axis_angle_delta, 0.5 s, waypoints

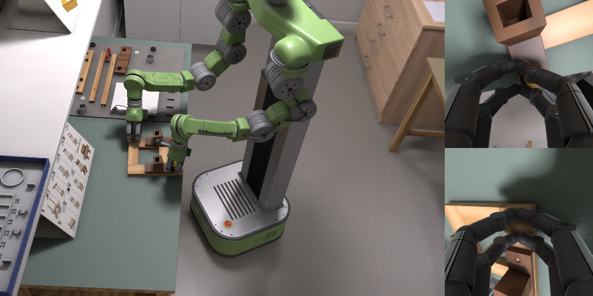R 539 -99 32, 18 37 -91, -40 -82 -41, 0, tips 18 -9 145, 18 3 144, -18 5 144, -18 -7 146. L 448 118 50, 8 -4 -100, -66 -75 -2, 0, tips 19 1 144, 18 -10 144, -18 -5 146, -18 6 147. Base. Camera 945 1208 1579, -36 -55 -76, -89 44 10

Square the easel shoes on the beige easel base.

right position: 0.0 -0.1 -0.3; rotation: -0.71 0.12 -0.70 0.1; gripper: 0.0; thumb: 0.0 0.2 -0.1; index: 0.0 0.1 0.1; middle: 0.0 0.0 0.1; ring: 0.0 0.3 -0.2
left position: -0.1 0.1 -0.1; rotation: 0.63 0.58 -0.51 0.4; gripper: 1.8; thumb: -0.1 2.2 0.3; index: 0.0 -1.5 0.2; middle: 0.0 -2.0 0.0; ring: 0.0 1.9 0.0
base: 0.0 0.0 0.0
